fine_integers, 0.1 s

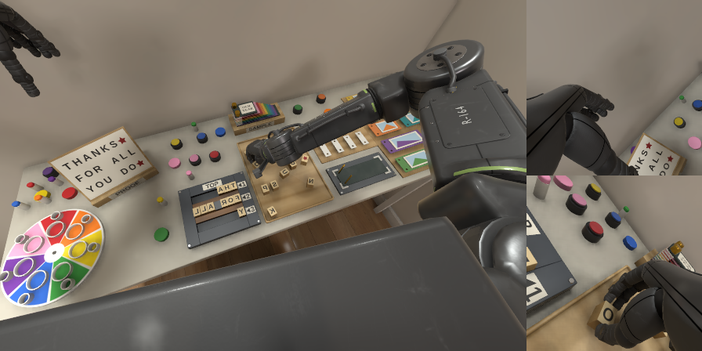R 462 -68 33, 0 0 -100, 89 45 0, 24, tips 12 20 105, 20 56 106, 5 56 106, -8 34 55, -18 33 50. L 482 260 393, 0 0 -100, -100 0 0, 81, tips 13 10 103, 18 -89 104, 3 -90 105, -11 -90 102, -24 -88 86. Base. Head -13 61. Camera 117 -13 590, 47 -10 -88, -22 -98 0
46226,-6843,3290,16426,26729,-39,2393,1220,1972,10487,1998,5609,10556,509,5641,10576,-823,3384,5545,-1807,3272,5012,48179,26002,39313,22202,-22199,-14,8060,1264,1035,10330,1774,-8906,10425,334,-8955,10524,-1055,-9011,10210,-2368,-8788,8574,0,0,0,-2183,10698

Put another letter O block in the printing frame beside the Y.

46207,-6869,5631,16424,26726,-34,749,1320,3172,10187,1898,5109,10456,509,5241,10376,-823,3384,5245,-1707,3272,4812,48190,26002,39311,22210,-22207,-7,8060,1264,1035,10330,1774,-8906,10425,334,-8955,10524,-1055,-9011,10210,-2368,-8788,8574,3,5,0,-2177,10694
